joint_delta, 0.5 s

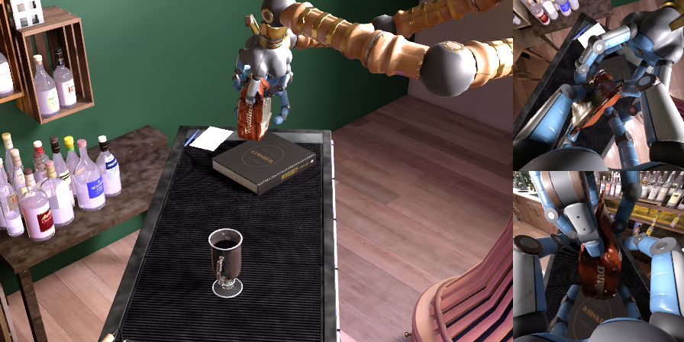R joints 27 58 -66 78 103 -47 79, 852 110 233, 23 92 -31, 68 -38 -62, 137, tips 0 -81 179, 74 0 179, 0 76 179, -74 0 179. L joints 39 93 -85 80 -78 71 -66, 854 142 288, 20 -39 -90, -31 -90 32, 55, tips 0 39 177, 16 2 178, 1 -36 179, -17 -1 178. Torso joints 491. Camera 790 1696 1023, 4 -84 -54, -100 -4 -1

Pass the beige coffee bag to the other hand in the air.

R496499500498496506502463t500518500i478500500m500478500r522500500 L501500501500500500500484t500489496i482498490m499520491r518501490
